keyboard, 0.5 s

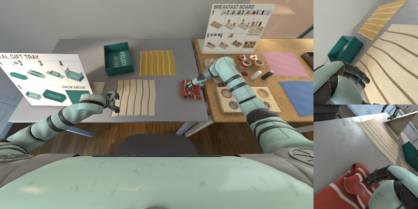R 242 563 380, 10 99 0, -99 10 3, 75, tips 13 -5 105, 18 83 105, 3 83 106. L -224 522 261, 0 100 0, 0 0 -100, 42, tips 13 -13 104, 18 -67 105, 3 -67 105. Base. Head 0 60. Camera 1404, 0 90 43, 100 0 0

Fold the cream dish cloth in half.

R> d20 r4
